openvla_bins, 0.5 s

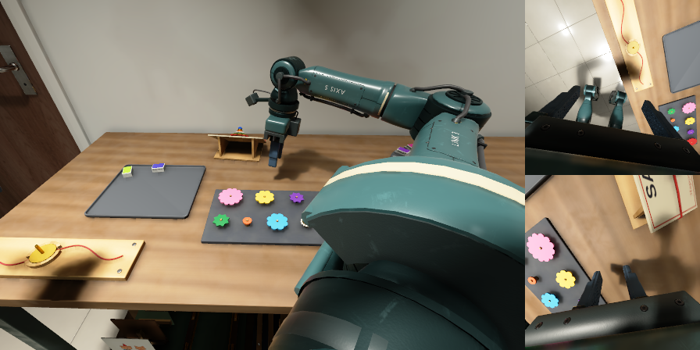R 34 -45 620, -10 81 57, 31 -52 79, 38. L -352 39 235, 0 80 60, 59 -49 65, 110. Base. Head -54 37. Camera 397, 0 -80 -60

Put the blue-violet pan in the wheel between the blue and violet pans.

34 124 132 132 99 114 89 128 128 128 128 128 128 255 128 128 128 128 128
